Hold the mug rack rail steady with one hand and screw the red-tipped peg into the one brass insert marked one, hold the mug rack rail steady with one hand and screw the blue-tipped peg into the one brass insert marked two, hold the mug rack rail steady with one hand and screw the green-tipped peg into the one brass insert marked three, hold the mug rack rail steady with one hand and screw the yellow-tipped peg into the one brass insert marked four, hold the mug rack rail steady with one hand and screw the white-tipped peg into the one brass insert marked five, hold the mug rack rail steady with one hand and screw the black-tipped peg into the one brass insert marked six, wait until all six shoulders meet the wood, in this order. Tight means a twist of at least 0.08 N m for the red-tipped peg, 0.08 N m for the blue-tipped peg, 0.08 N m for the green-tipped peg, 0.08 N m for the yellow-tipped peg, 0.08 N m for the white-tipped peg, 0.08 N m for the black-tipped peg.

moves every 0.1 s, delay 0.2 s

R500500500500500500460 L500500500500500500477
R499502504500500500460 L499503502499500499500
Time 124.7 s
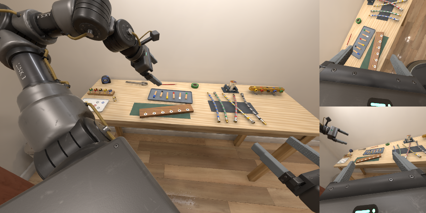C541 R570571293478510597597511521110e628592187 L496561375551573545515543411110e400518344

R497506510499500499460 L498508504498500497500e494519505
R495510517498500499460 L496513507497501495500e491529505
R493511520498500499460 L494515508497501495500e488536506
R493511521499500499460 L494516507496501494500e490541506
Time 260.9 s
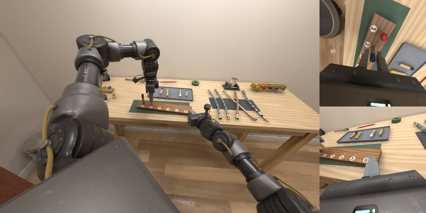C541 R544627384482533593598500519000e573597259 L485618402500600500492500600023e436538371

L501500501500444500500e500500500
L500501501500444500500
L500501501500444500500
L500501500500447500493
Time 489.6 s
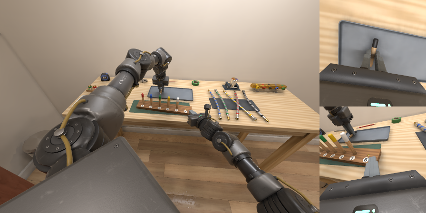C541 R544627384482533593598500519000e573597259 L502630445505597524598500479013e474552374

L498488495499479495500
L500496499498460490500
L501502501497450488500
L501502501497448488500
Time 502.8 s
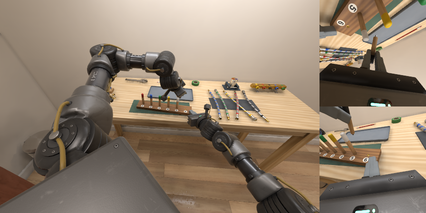C541 R544627384482533593598500519000e573597259 L531604402539568562447461575013e445546374

L510507488492488486500
L510509488493489487500
L509511489493490488500
L507513492494492490500
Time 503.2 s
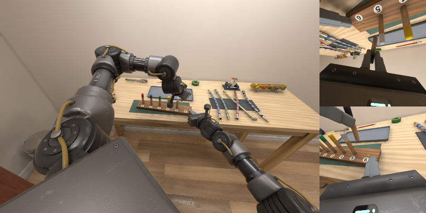C541 R544627384482533593598500519000e573597259 L535606396543566562428483568013e449547374

L506515493496495493500
L504513496498497496500
L502509498
L501505500
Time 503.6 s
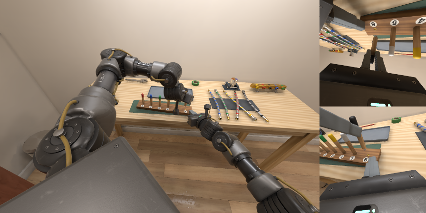C541 R544627384482533593598500519000e573597259 L538611392545565562419499559013e452550375

hold
hold
hold
hold
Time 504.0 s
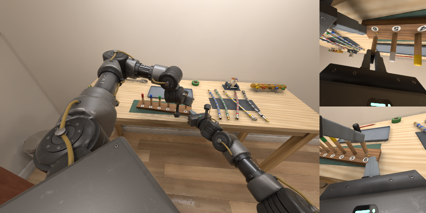C541 R544627384482533593598500519000e573597259 L538613391545565562419501558013e453552375

L501502501
L501504501
L501505501
L501505501e501498500
L501504501e501498500
L501503501
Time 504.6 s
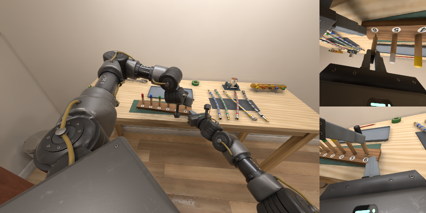C541 R544627384482533593598500519000e573597259 L538614391545565562419501558013e453553375

L500503500500501500500
L500503500500507500500
L500502500499513500500
L500502500499511500500
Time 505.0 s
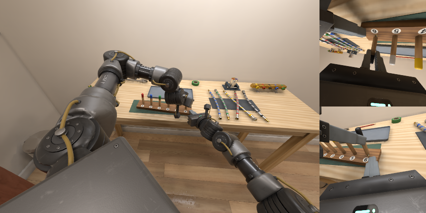C541 R544627384482533593598500519000e573597259 L539615391545564562419501559013e453552375

hold
L500502500
hold
L500502500500501500514
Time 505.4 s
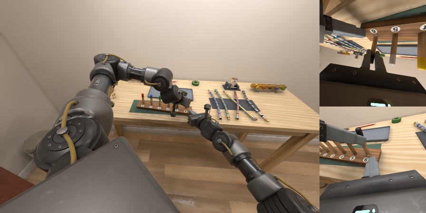C541 R544627384482533593598500519000e573597259 L539615391553564555427501568013e444555374

L500502500500501500510
hold
hold
L501500501499500501500
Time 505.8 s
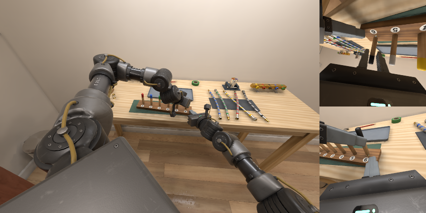C541 R544627384482533593598500519000e573597259 L538616391553564555427501569027e443555374

L501501501498500502500
L501501501496500504500
L501502501493500507500
L501502501490500509500
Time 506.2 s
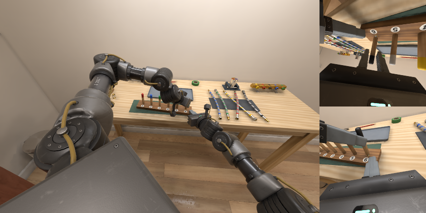C541 R544627384482533593598500519000e573597259 L539616391552566554428501569023e444554374

L501502502488500511500
L500502502486500513500
L501501501486499513500
L501501500487499513500
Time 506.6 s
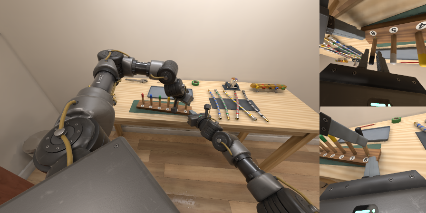C541 R544627384482533593598500519000e573597259 L539616392544578545428501569023e450551375

L501501501487500513500e528486499
L500501501486500513500e531481497
L500500500486500513500
L500499500487500513500e534482494
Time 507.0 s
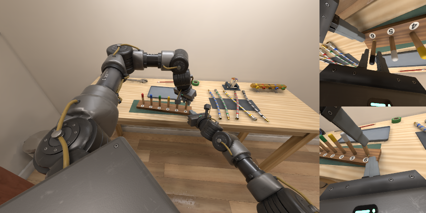C541 R544627384482533593598500519000e573597259 L539616392527592528427500569023e461545375

L501500501488500512500e535481492
L501499501489500511500e534484491
L500499501491500508500
L500500501494500505500e519493494
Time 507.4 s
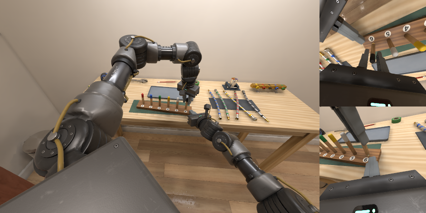C541 R544627384482533593598500519000e573597259 L539616391509599510427500569023e475537372

L500501501
hold
hold
L500501501500500501500
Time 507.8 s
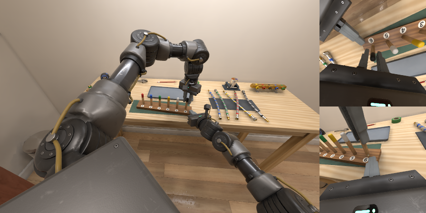C541 R544627384482533593598500519000e573597259 L539616391501600500427500569023e483534369

L500502501499500501493e504496498
L500502501499499501500e503493497
L500501501500502500493e502493498
L500500501500522500494e501491497
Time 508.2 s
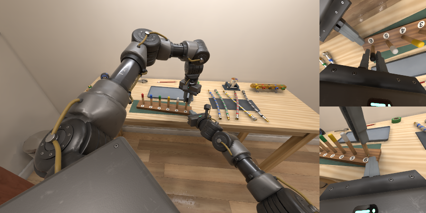C541 R544627384482533593598500519000e573597259 L539616392500600499427500568016e484534369

L500500501500543500495
L500500501500552500500
L500500501500554500495
L500500501500554500500
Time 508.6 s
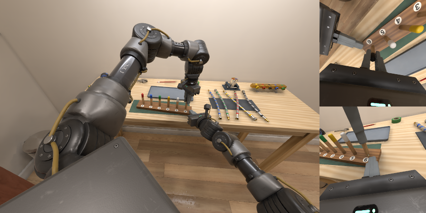C541 R544627384482533593598500519000e573597259 L538616392500600500461500592013e485530368

L500500501499554500500
L500500501499554500500e500500500
L500500501499555500500
L500500501499555500500e499500500
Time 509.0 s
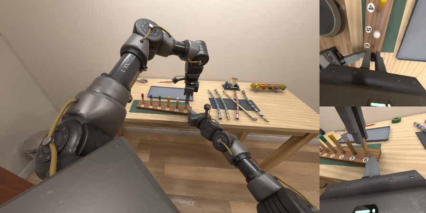C541 R544627384482533593598500519000e573597259 L538616392499600500538501592013e486527367

L500500500499555499500
L500500500499554500500e499500500
L500500500499555500500e500503501
L500500501499555500500
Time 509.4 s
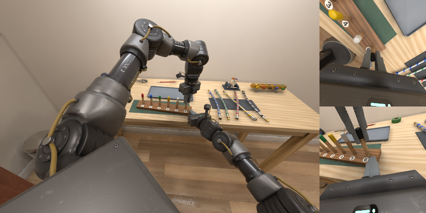C541 R544627384482533593598500519000e573597259 L538616392500600500593500536013e485527367

L500500501499554500500e501500500
L500500501499554500500
L500500501499555500500e500501500
L500500500500555500500
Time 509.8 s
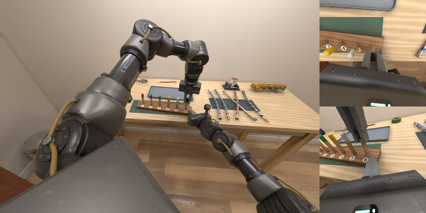C541 R544627384482533593598500519000e573598259 L539616392500600500591500458013e485528367

L500500501499554500500e500501500
L500500501499554500500
L500500501499555500500e501501500
L500500501500555500500
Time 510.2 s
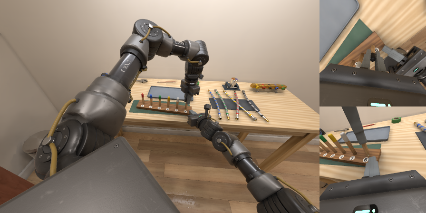C541 R544627384482533593598500519000e573597259 L539616392499600500533500406013e485527367

L500500501499555500500e499500500
L500500501499555500500e499503501
L500500501499554500500
L500500500499554500500
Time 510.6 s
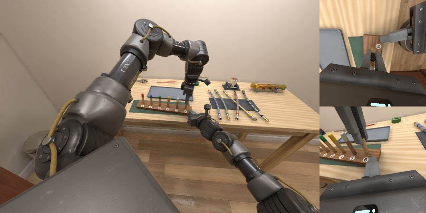C541 R544627384482533593598500519000e573597259 L539616392499600500463500407013e486527367

L500500500499550500500
L500500501499533500500
hold
hold
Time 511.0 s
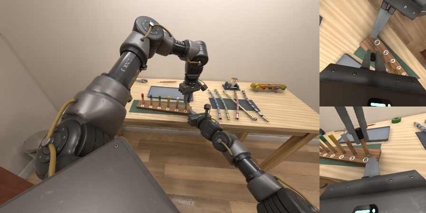C541 R544627384482533593598500519000e573597259 L539616392500600500406500466013e486525366

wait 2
L500500501500499500515
L500500501500495500510
L500500501499476500500
L501501500499456500500
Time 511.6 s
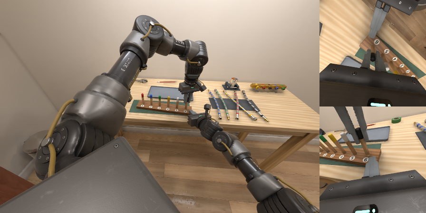C541 R544627384482533593598500519000e573597259 L539616392500600500405500468019e486525366

L500502500500446501500
L500501500500444501500
L500501501500443500500
L500501501500444500500
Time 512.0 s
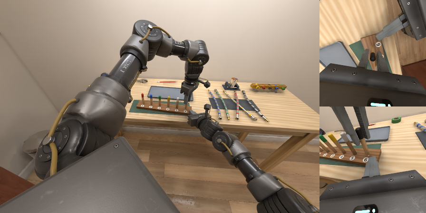C541 R544627384482533593598500519000e573597259 L539616392500600500434500425023e485528367

L500501501500445501500e500504501
L501501501500445501500
L501501500500444500500e500499500
L500501500500444500500
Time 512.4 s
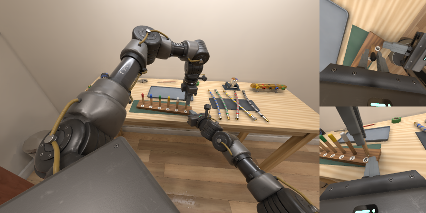C541 R544627384482533593598500519000e573597259 L539616392499600499521500402023e485532368

L500500501501443500500e500499500
L500501501500444501500e501501500
L501501501500444501500e502499499
L501502501500443500500e501497499
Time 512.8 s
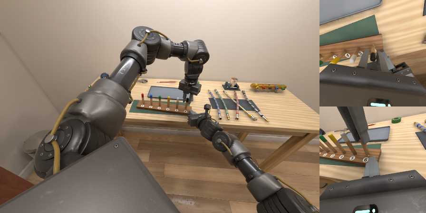C541 R544627384482533593598500519000e573597259 L539616392500600500586500450023e484532369

L500501501500443500500e500496499
L500500500500444500500
L500500500500444501500e500501500
L500501501500444501500e501501500
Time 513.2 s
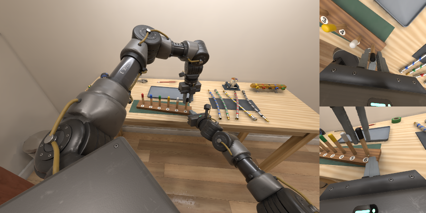C541 R544627384482533593598500519000e573597259 L538616392500600499595500531023e485531368

L501501501500444501500e501499499
L501501501500444500500e500500500
L500501501500444500500e500499500
L500501501500444500500
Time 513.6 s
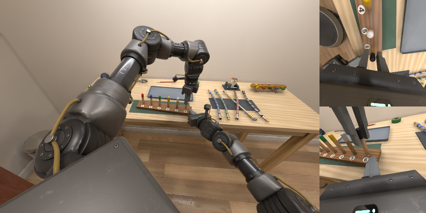C541 R544627384482533593598500519000e573597259 L539616392499600499542501591023e485532368

L500501500500444501500e500500500
L500501500500443501500e501498499
L501500501500443500500e501497499
L501501501500448500493
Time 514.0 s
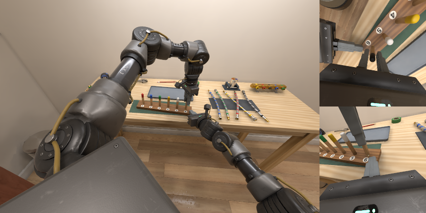C541 R544627384482533593598500519000e573597259 L538616391499600499461500592023e485532368

L500501501500467500500
L500501501500490500500
L500501501500519500494
L501501500500542500500
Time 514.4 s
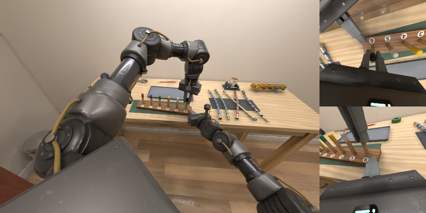C541 R544627384482533593598500519000e573597259 L539616392500600499415500553016e484533369

L500501501500552500495e502488496
L500501501500554500500
L500501501500554500495
L500501501499554500504e501498499
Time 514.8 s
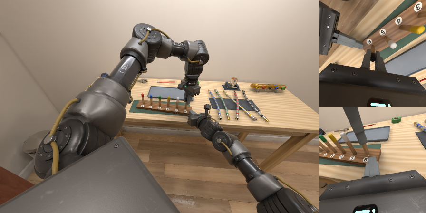C541 R544627384482533593598500519000e573597259 L539616392500600500451500587013e485530368

L500501501499554500500
L500501500499554500500e499500500
L500501500499554500500
L500501501499553500500e500500500
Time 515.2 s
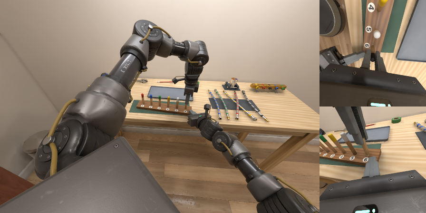C541 R544627384482533593598500519000e573597259 L539616392500600500538500593013e485528367

L500501501499553500500
L500501501499553500500e500501500
L500501500499554500500
L500501501499554500500e500503501
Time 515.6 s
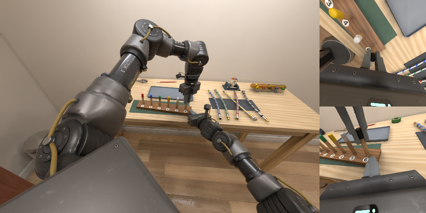C541 R544627384482533593598500519000e573597259 L539616392500600500592500539013e486527367

L500501501499553500500
L500501501499554500500e500501500
L500501501500554500500e501500500
L500501501499553500500e501500500
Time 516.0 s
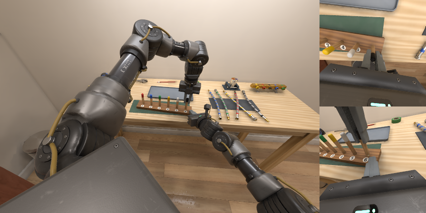C541 R544627384482533593598500519000e573597259 L539616392500600500592500461013e485528367

L500501501499553500500e501500500
L500501501500553500500e501500500
L500501501500554500500e500502501
L500501501499554500500
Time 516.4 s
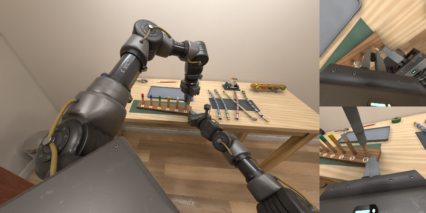C541 R544627384482533593598500519000e573597259 L539617392500600500547500411013e485528367

L500501501499554500500e500501500
L500501500500554500500
L500501501499554500500e500501500
L500501501499554500500
